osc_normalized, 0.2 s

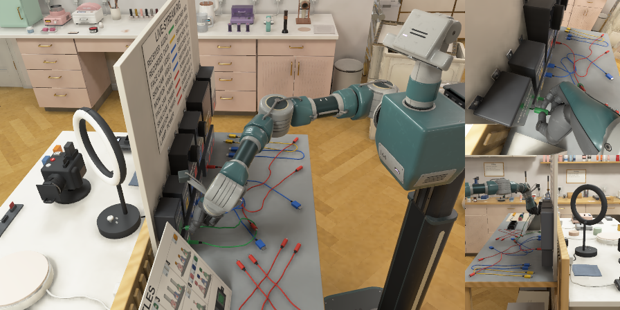R 682 29 167, 54 7 -84, -33 -90 -29, 0, tips 16 36 107, 18 57 110, 7 45 63, -10 43 56, -22 42 51. Base. Camera 709 827 972, -15 -80 -58, -98 21 -3

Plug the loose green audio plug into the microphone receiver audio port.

[0.002, -0.001, -0.002, 0.000, 0.000, 0.000, 1.00, 0.007, 0.013, -0.019, 0.006, -0.012, -0.019, 0.000, 0.000, 0.000, 0.000, 0.000, 0.000, 0.000, 0.000, 0.000, 0.000, 0.000, 0.000]
